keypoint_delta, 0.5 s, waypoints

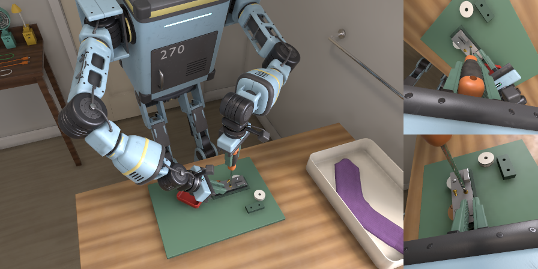R 56 896 618, 72 65 25, 33 0 -95, 10. L 87 757 635, 0 100 1, -58 1 -82, 32. Base. Camera 942, -1 72 70, 100 1 0

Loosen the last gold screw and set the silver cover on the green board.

R500500501504500488497499507 L501497500530499521467500477 B500500500
